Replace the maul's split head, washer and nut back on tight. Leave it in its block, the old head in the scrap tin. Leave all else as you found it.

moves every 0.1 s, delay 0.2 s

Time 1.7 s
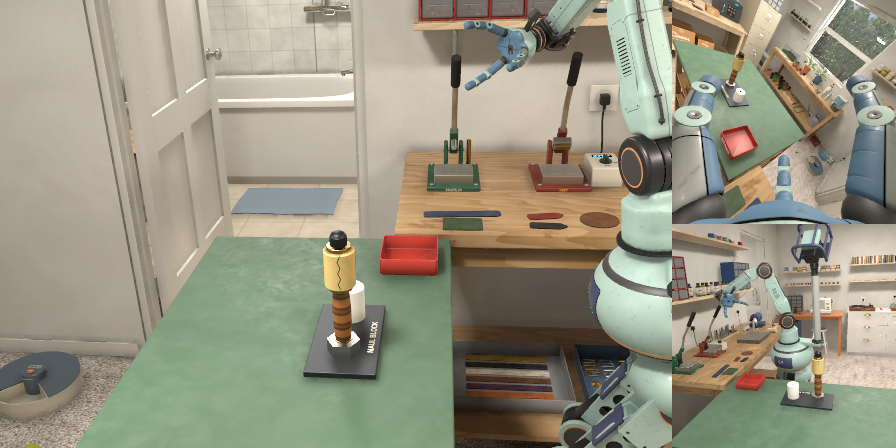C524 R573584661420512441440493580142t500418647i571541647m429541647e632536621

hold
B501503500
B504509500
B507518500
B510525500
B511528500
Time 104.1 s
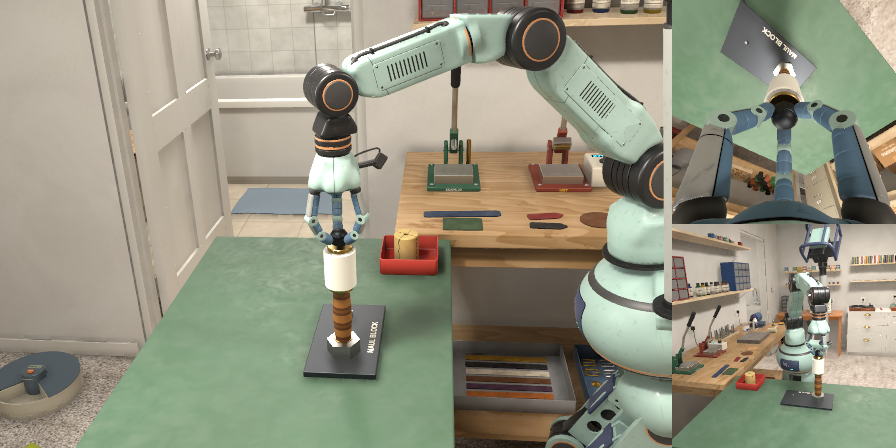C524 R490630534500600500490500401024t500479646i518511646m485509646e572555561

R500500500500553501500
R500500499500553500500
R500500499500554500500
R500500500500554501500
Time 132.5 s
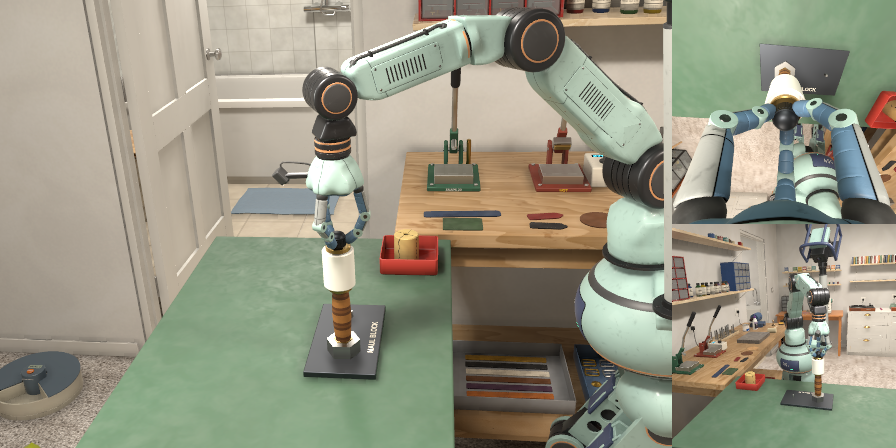C524 R490631534500600499556500583022t500482645i520508646m487512645e572555561

R500500500500498500500i462491476
R500500500500496500500m523474478
hold
hold
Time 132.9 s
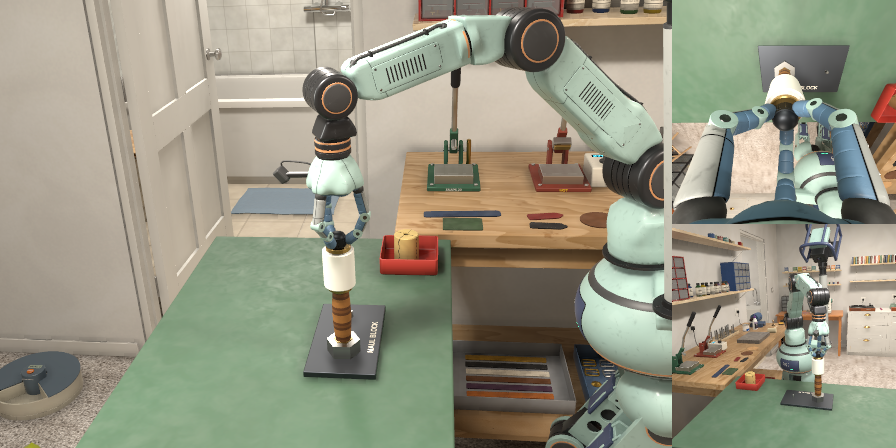C524 R490631534500600499559500581022t500482645i519509646m486512646e572555561

hold
R500499500t500516492i474491486m519483487
Rt500504499i493498498m504495498
Rt500498500i501501500m499501500
R500499500t500497500i502502500m497501500
R500499500t500494500i505504500m493503500
R500496500t500479500i516512500m480508500
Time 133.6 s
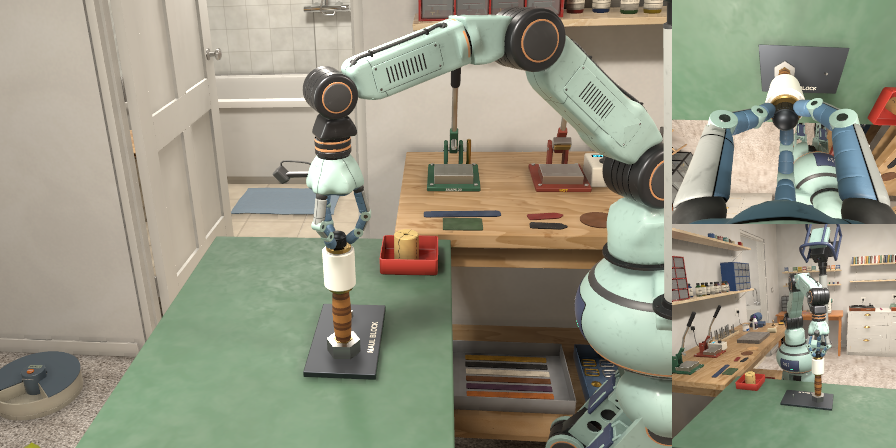C524 R490631534500600499558500582026t500480646i521509647m485513646e572555561

R500486500t500479501i517512500m478509500
R501476500500500501500i512508500m484507500
R506474501498501506500t500494500m493503500
R511478503496501512500
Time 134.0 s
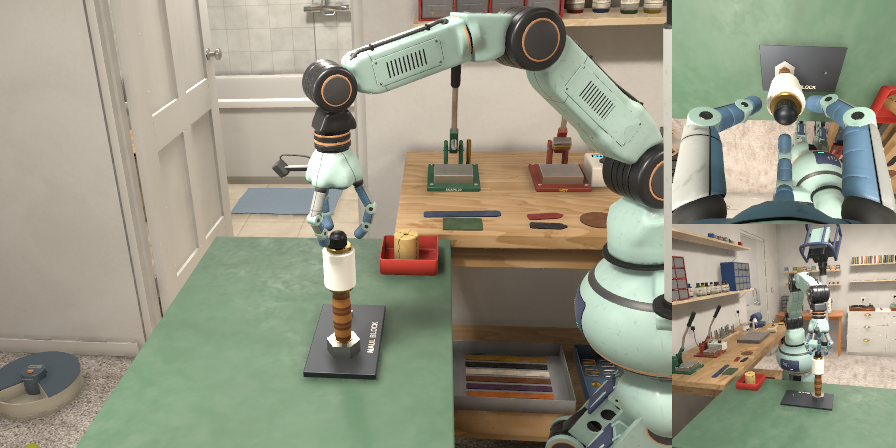C524 R490626534500600499558500581063t500460647i535520647m466520647e572555562

R517483505495501515500
R519486506495502516500
R520488506495502517500
R520489505495502516500
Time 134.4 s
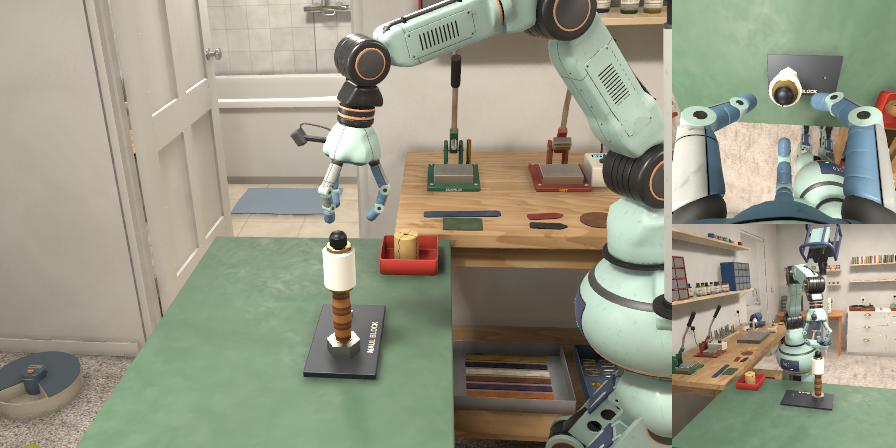C524 R495618535482598494558516580070t500457647i537521647m463522647e585544566

R521490506495502516500
R520491506495501516500
R519491505495501515500
R517492504496501513500
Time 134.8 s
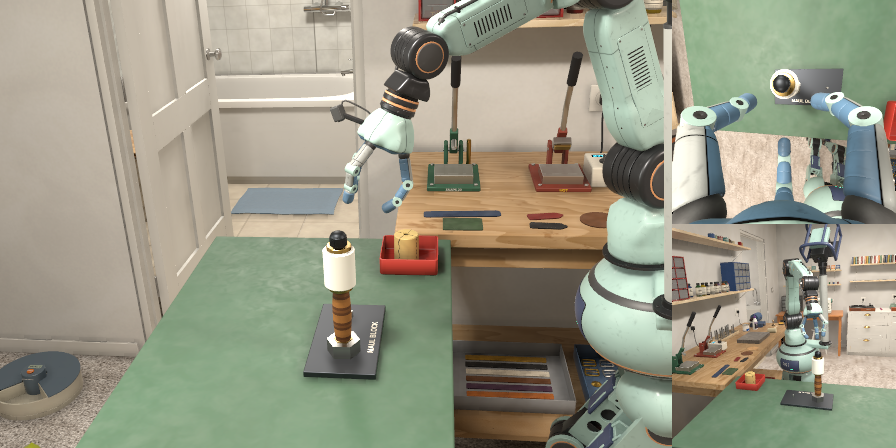C524 R503613538458590488554535576070t500457647i537521647m463522647e605534573

R510496502498501507500
hold
R499501500500500500500
hold
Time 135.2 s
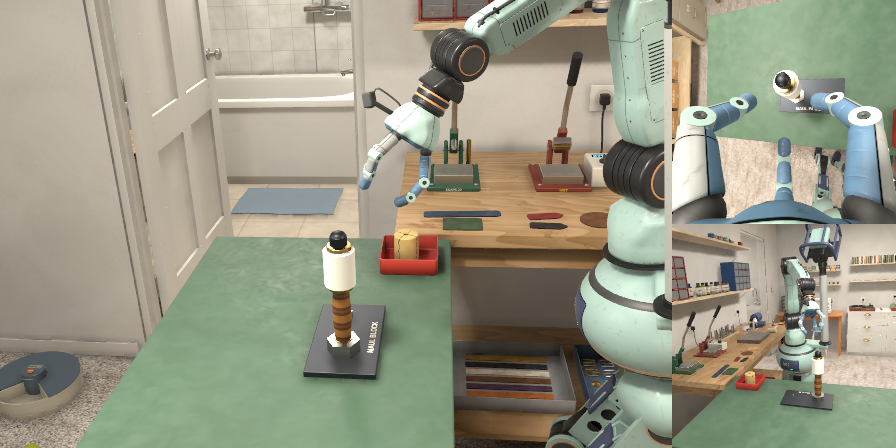C524 R509610539445582484549547573070t500457647i537521647m463522647e620530578

hold
hold
hold
hold
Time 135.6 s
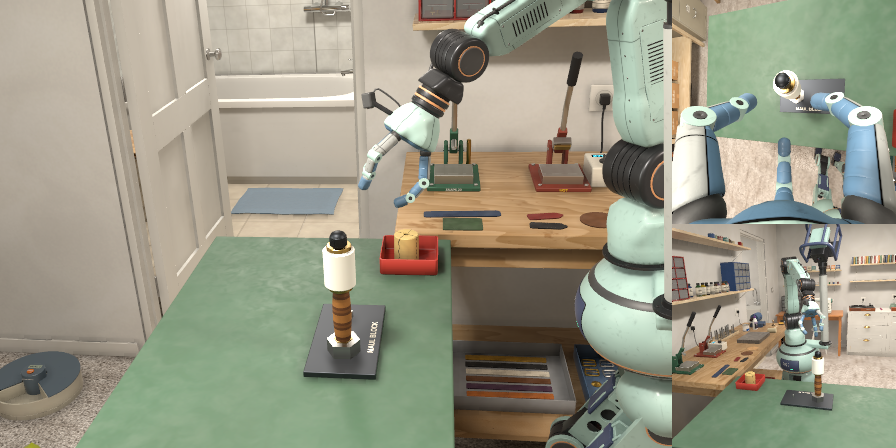C524 R508610539445582484549547573070t500457647i537521647m463522647e620530578

hold
hold
hold
hold
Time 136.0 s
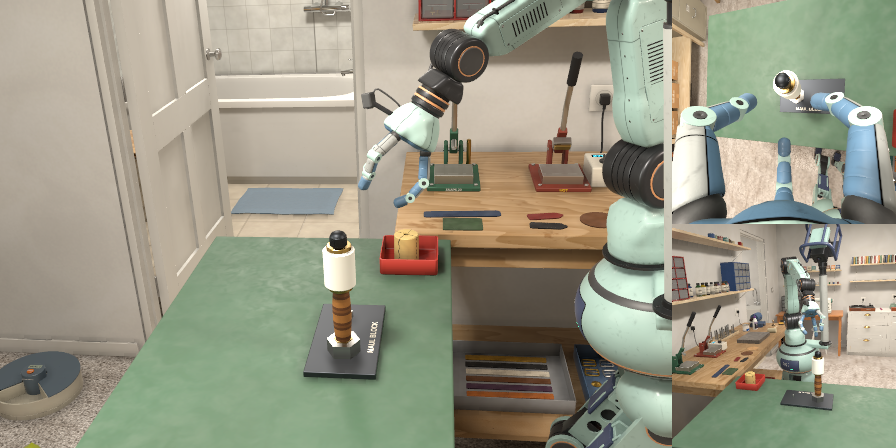C524 R508610539445582484549547573070t500457647i537521647m463522647e620530578

hold
hold
hold
hold
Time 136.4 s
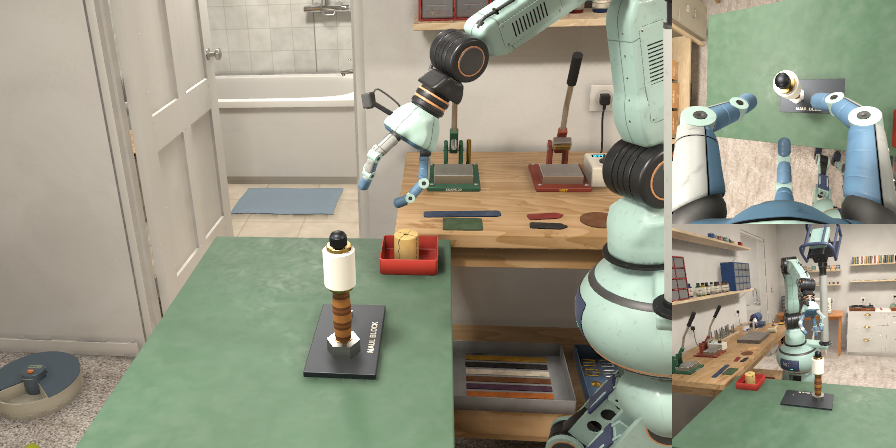C524 R508610539445582484549547573070t500457647i537521647m463522647e620530578

done
